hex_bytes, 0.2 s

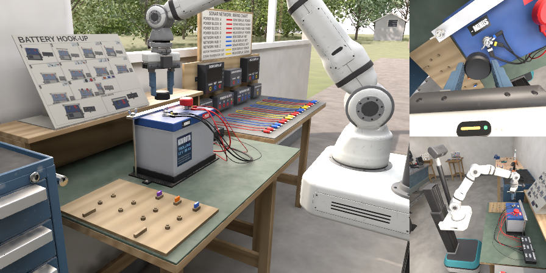R -135 192 1107, -1 100 0, 83 1 56, 48. Base. Camera 487, 0 30 96, 100 -1 0

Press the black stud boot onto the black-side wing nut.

8E78D389F800800800AA4800800800
